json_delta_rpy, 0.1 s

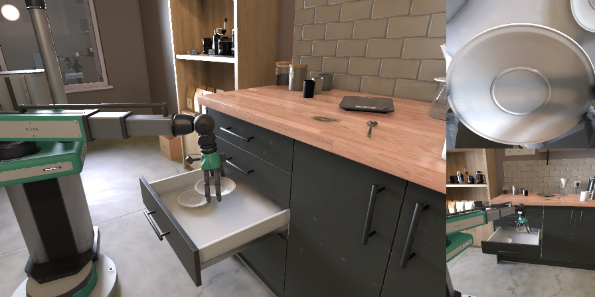R 385 680 645, 6 12 -99, -90 44 0, 126, tips 19 -79 143, 18 80 142, -18 79 143, -18 -80 143. Camera 1229 396 1149, -87 33 -36, 36 93 -3

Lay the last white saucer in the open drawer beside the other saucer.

{"arm": {"position": {"x": 0.0, "y": -0.7, "z": -9.0}, "index": {"index_x": 1.0, "index_y": -0.5, "index_z": -0.1}, "middle": {"middle_x": 1.0, "middle_y": 0.4, "middle_z": -0.1}, "ring": {"ring_x": 1.0, "ring_y": -1.0, "ring_z": 0.1}}}
